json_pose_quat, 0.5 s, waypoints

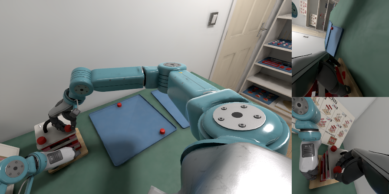R 556 -227 145, -1 0 -100, 89 46 -1, 18, tips 14 32 124, 24 64 125, 7 64 125. L 540 -167 23, 46 -22 -86, 40 92 -2, 46, tips 10 -5 124, 13 -88 125, 6 -43 73. Base. Head -59 37. Camera 118 -74 560, 41 -68 -60, -86 -52 0
{"right": {"position": [0.556, -0.227, 0.145], "rotation": [0.003, -0.519, -0.855, 0.002], "gripper": 0.018, "thumb": [0.014, 0.032, 0.124], "index": [0.024, 0.064, 0.125], "middle": [0.007, 0.064, 0.125]}, "left": {"position": [0.540, -0.167, 0.023], "rotation": [0.257, 0.195, 0.944, -0.063], "gripper": 0.046, "thumb": [0.010, -0.005, 0.124], "index": [0.013, -0.088, 0.125], "middle": [0.006, -0.043, 0.073]}, "base": [0.000, 0.000, 0.000], "head": [-1.028, 0.649]}

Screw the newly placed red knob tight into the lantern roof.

{"right": {"position": [0.558, -0.226, 0.145], "rotation": [0.001, -0.854, -0.520, 0.002], "gripper": 0.003, "thumb": [0.016, 0.036, 0.122], "index": [0.024, 0.062, 0.124], "middle": [0.006, 0.063, 0.124]}, "left": {"position": [0.539, -0.164, 0.013], "rotation": [0.252, 0.196, 0.946, -0.056], "gripper": 0.045, "thumb": [0.016, -0.005, 0.124], "index": [0.015, -0.087, 0.126], "middle": [0.006, -0.043, 0.072]}, "head": [-1.025, 0.649]}
